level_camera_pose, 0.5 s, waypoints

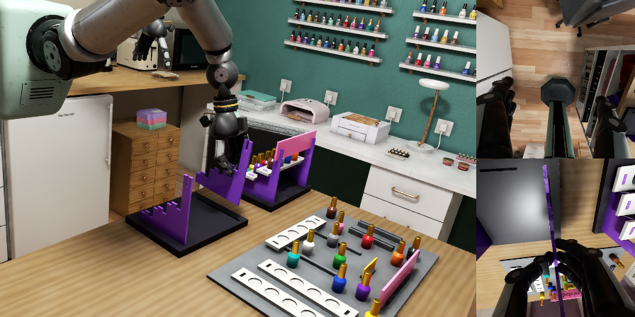R 40 389 981, 24 97 -9, 63 -8 77, 0, tips 0 -10 145, 23 6 146, 0 6 146, -23 7 146. L -277 237 1551, 0 100 0, 79 0 -62, 126, tips 0 76 145, 23 -74 147, 0 -74 147, -23 -74 147. Base. Camera 1397, 5 34 94, 99 -14 0
R510597495524597491563492577000t500500500i500500500m500500500r500500500 L431559638500600500579500438126t500500500i500500500m500500500r500500500 B500500500

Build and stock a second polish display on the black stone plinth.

R511596495523597490563493577000t500530481i500483491m500482491r500485492 L432560638500600500579500438126
